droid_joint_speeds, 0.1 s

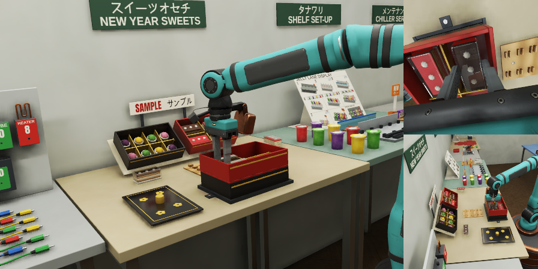R joints -44 -9 112 0 77 113, 417 346 936, 0 0 -100, 93 36 0, 39. Camera -618 602 1246, 96 -18 -22, -20 -98 -7

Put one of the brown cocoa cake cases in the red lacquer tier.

[0.00, 0.00, 0.00, 0.00, 0.00, 0.00, 0.51]
